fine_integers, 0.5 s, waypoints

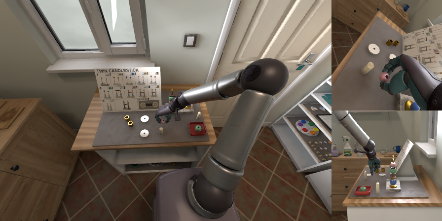R 468 131 76, 0 0 -100, 21 98 0, 24, tips 15 27 124, 24 65 125, 7 65 125, -10 41 58, -21 40 53. Base. Head -4 52. Camera 18 148 753, 62 -4 -78, -7 -100 0
46790,13091,7605,3328,31229,-54,2351,1502,2675,12409,2390,6521,12536,658,6532,12544,-983,4057,5783,-2141,3981,5269,0,0,0,-712,9006

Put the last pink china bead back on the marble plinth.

53191,10041,20167,7151,30573,1,843,1743,5425,11453,2192,5259,12092,547,5222,11959,-983,4183,5615,-2152,4114,5119,-17,10,0,-712,9004
